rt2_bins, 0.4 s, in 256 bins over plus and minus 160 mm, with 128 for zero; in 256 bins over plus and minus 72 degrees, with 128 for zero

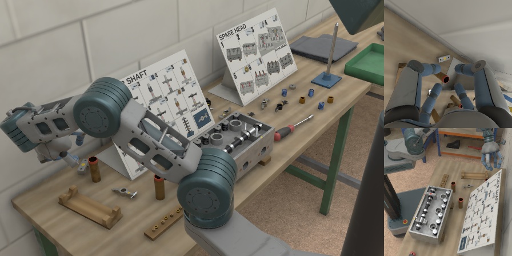R 652 -329 151, 5 -62 -78, -71 -57 41, 51, tips 0 -35 157, 34 0 157, 0 35 157, -34 0 157. Base. Camera 72 556 908, 19 -80 -57, -98 -22 -1

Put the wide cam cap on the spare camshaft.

0 134 105 77 127 129 123 174 128 128 128 128 128 128 128 128 128 128 128 128 128 128 128
